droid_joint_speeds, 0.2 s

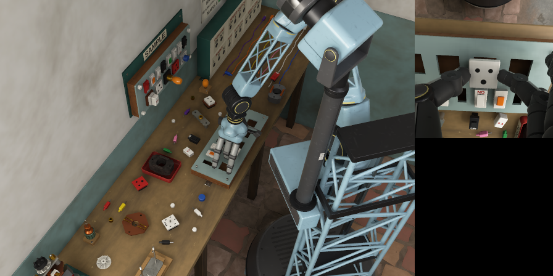R joints -10 27 50 141 -45 29 -40, 296 329 875, 0 0 -100, -74 67 0, 38, tips 0 -32 175, 30 97 176, 0 30 177, -30 97 176. Torso joints 462. Camera -799 734 2347, 61 -17 -77, -26 -97 1

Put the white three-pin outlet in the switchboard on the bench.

[-0.13, 0.06, -0.13, -0.01, -0.12, -0.06, 0.13, 0.85, 0.000, 0.000, 0.000, 0.000, 0.000, 0.000, 0.000, 0.000, 0.000, 0.000, 0.000, 0.000, 0.000]
